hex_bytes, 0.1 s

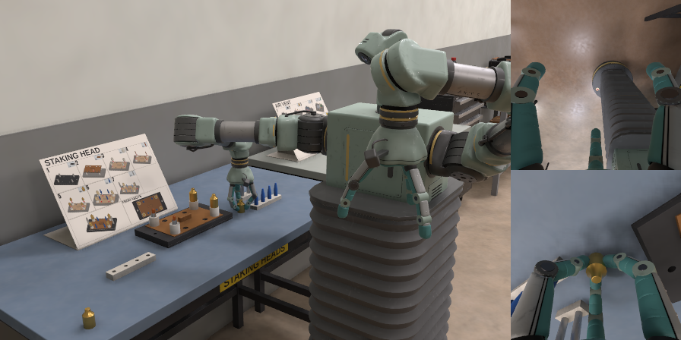R -65 675 1743, 0 100 0, -97 0 24, 21, tips 0 -18 145, 17 9 145, -15 8 145. L 224 332 816, 0 100 0, -99 0 14, 142, tips 0 82 147, 71 -41 147, -71 -41 147. Base. Camera 698, -1 30 95, 100 2 0

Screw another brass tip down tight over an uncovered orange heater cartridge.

8018027CB800800800F5A800800800800800800800800800800800800800800800000800800800800800800800800800800800800
